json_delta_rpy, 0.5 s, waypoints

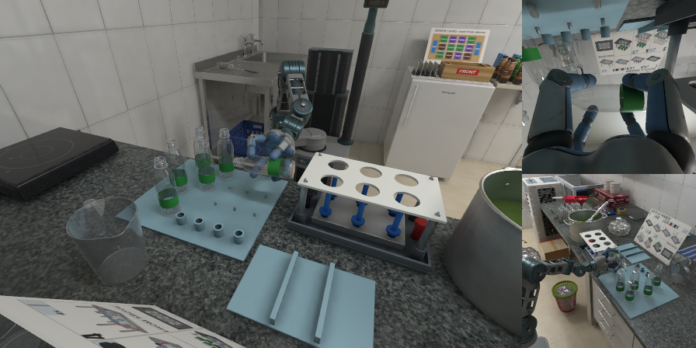R 760 -5 131, 100 0 0, 0 63 78, 65, tips 0 -42 157, 43 0 157, 0 42 157, -43 0 157. Base. Camera 1309 201 484, -78 -30 -55, -37 93 1

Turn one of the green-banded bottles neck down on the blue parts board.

{"arm": {"position": {"x": 44.8, "y": 5.6, "z": -7.9}, "rotation": {"roll": 48.6, "pitch": 0.1, "yaw": 4.3}, "grip": 0.31, "thumb": {"thumb_x": 0.0, "thumb_y": 4.7, "thumb_z": -1.1}, "index": {"index_x": -8.0, "index_y": 0.0, "index_z": -1.7}, "middle": {"middle_x": 0.0, "middle_y": -9.2, "middle_z": -1.6}, "ring": {"ring_x": 7.5, "ring_y": 0.0, "ring_z": -1.7}}, "base": {"forward": -0.1, "left": 0.0, "turn_left": 0.0}}
